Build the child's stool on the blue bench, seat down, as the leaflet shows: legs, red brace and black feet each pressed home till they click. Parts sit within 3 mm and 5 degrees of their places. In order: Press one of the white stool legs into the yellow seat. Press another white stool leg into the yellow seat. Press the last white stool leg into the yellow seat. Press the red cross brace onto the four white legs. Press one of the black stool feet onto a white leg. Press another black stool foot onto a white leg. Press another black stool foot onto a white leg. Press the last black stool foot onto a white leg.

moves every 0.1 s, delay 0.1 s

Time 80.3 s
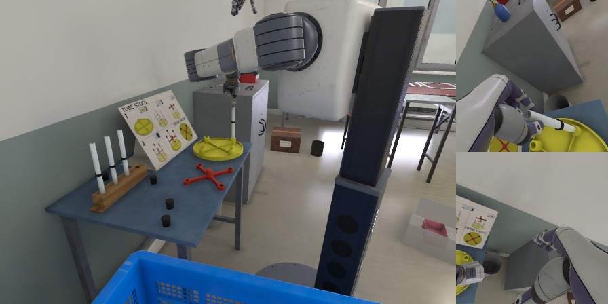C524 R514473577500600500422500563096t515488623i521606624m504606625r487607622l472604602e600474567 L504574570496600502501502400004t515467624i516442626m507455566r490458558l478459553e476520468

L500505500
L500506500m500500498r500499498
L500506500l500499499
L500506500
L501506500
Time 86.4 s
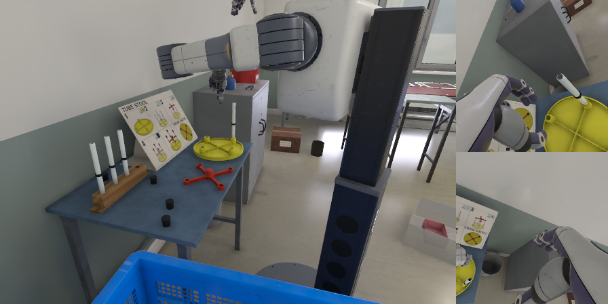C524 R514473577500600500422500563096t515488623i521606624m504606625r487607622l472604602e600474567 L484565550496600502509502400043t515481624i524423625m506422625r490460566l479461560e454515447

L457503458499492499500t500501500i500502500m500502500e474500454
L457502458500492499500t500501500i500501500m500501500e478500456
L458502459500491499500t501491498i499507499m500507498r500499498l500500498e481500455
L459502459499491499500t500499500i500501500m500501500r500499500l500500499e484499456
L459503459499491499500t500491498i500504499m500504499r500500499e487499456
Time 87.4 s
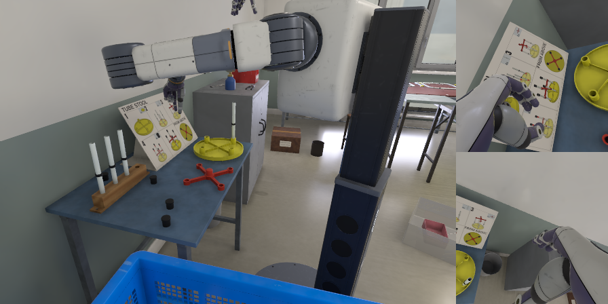C524 R514473577500600500422500563096t515488623i521606624m504606625r487607622l472604602e600474567 L443567509498600501538502408026t515472623i523431625m506430625r490460565l478461559e439514402

L458502459499492499500
L458502459500492499500
L458502459500493500500
L458502458499494500500e505493465
L458502459499494500500e506494468
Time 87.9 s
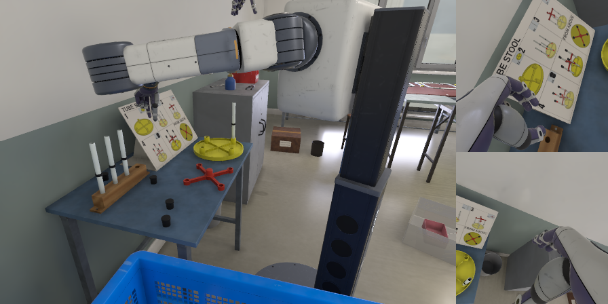C524 R514473578500600500422500563096t515488623i521606624m504606625r487607622l472604602e600474567 L422568489499600500550501413032t515477625i523429625m506430625r490460566l478461560e440513383

L460502461500495499500e506494472
L464503465
L470501471500498500500
L479500479
L487501487
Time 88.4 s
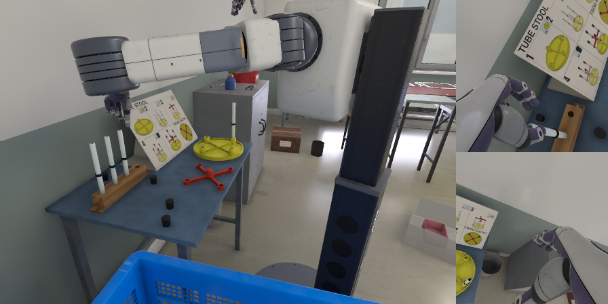C524 R514473577500600500422500563096t515488623i521606624m504606625r487607622l472604602e600474567 L404569471500600500555500417032t515477625i523429625m506430625r490460566l478461560e443511372

L494501494
hold
hold
L500511501t500495500i500503500m500504500
L500522501t500494500i500504500m500505500
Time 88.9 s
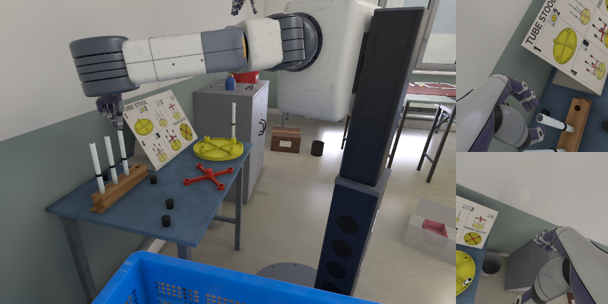C524 R514473578500600500422500563096t515488623i521606624m504606625r487607622l472604602e600474567 L402569469500600500555500417032t515477625i523430625m506430625r490460566l478461560e443512372

L500525501t500494500i500504500m500505500
L499520501t500495500i500504500m500505500
L500512501t500495500i500504500m500505500
L500507500t500495500i500505500m500505500
Lt500495500i500505500m500506500
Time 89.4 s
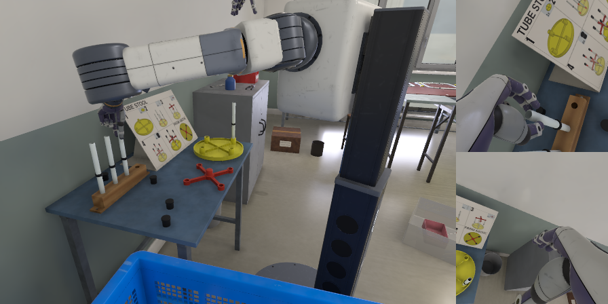C524 R514473578500600500422500563096t515488623i521606624m504606625r487607622l472604602e600474567 L402579469500600500555500417016t515468625i523436625m506438626r490460566l478461560e443515373

Lt500495500i500505500m500506500
Lt499500500i500505500m500501500
Li500505500
Lt500492498i500502499m500504498
Lt502483495i499503498m499508497r500500497l501499498
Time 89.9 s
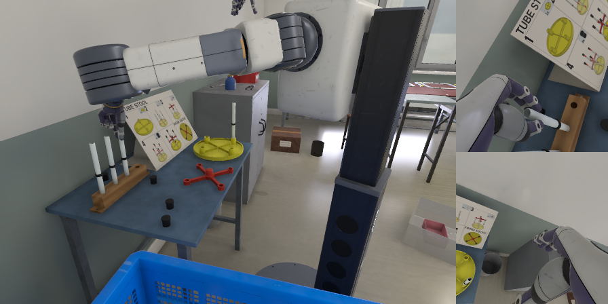C524 R514473577500600500422500563096t515488623i521606624m504606625r487607622l472604602e600474567 L402579469500600500555500417011t515467625i524442626m507441626r490460566l478461560e443515373

Lt502480493i499505497m499510496
L500497500t502483494r500500497l501500497
L500491500i498508498r500500497l500500497
L500482500t501485495r500500497
L500473500i498508497r500500497l500500498
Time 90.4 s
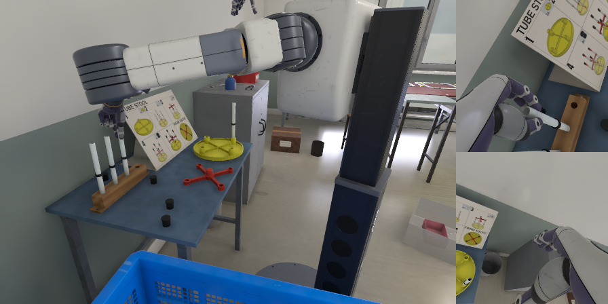C524 R514473578500600500422500563096t515488623i521606624m504606625r487607622l472604602e600474567 L402577469500600500555500417007t516463624i524441625m506442626r490460562l479460556e443514373

L500468500t501484494i499509497r500500497l501499498e499487498
L500469500t501482493i499510496m500510495l501499498e499486498
L500478500t501479492i498510496m500511495r500499497l500499498
L500489500i497511496l500500498
Ll500500498
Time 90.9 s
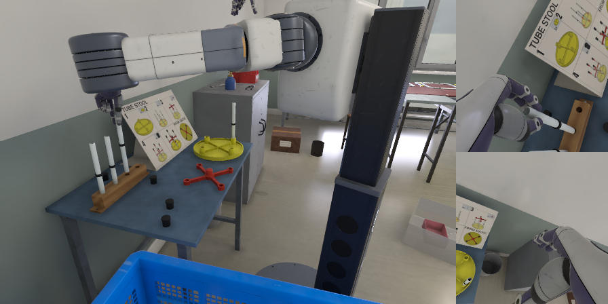C524 R514473578500600500422500563096t515488623i521606624m504606625r487607622l472604602e600474567 L402564469500600500555500417006t516463624i524441625m506442626r490459558l479459553e443509372

Lr499499499l500499499
hold
L501499502
L506497508500501500500r500498499l500500499
L513495517
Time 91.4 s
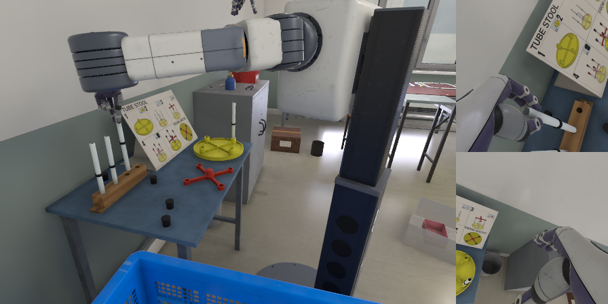C524 R514473577500600500422500563096t515488623i521606624m504606625r487607622l472604602e600474567 L402564470500600500555500416007t516463624i524441625m506442626r490458556l478458551e443509372

L521493529500501500500
L527493537500502500500
L532495544500503501500
L534498547500504501500e493501535
L536499549500504501500e494502540
